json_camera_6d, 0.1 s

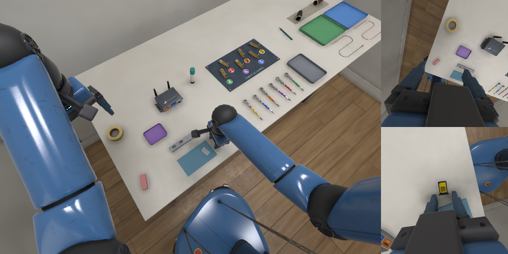R 104 60 713, 1 40 91, 38 84 -38, 36. L -254 -10 438, 1 41 91, 64 -70 31, 94. Base. Camera 1491, -1 -41 -91
{"right": {"position": [0.104, 0.060, 0.713], "rotation": [0.924, -0.355, 0.144, 0.383, 0.843, -0.378], "gripper": 0.036}, "left": {"position": [-0.254, -0.010, 0.438], "rotation": [-0.766, -0.581, 0.276, 0.643, -0.701, 0.308], "gripper": 0.094}, "base": [0.000, 0.000, 0.000]}

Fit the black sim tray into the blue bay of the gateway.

{"right": {"position": [0.104, 0.059, 0.714], "rotation": [0.942, -0.311, 0.123, 0.334, 0.860, -0.385], "gripper": 0.036}, "left": {"position": [-0.254, -0.010, 0.438], "rotation": [-0.766, -0.581, 0.276, 0.643, -0.701, 0.308], "gripper": 0.094}, "base": [0.000, 0.000, 0.000]}
